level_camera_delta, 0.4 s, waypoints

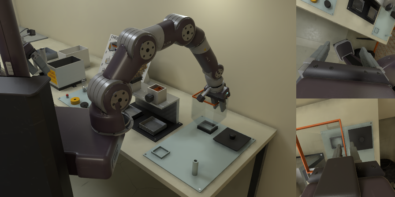R 304 640 1061, 27 92 27, 71 0 -71, 28. L -459 454 1067, 42 90 13, 76 -27 -59, 94. Base. Camera 792, -1 49 87, 100 2 0

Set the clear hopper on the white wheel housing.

R500503501500500501472 L499500500500500500500 B500500500
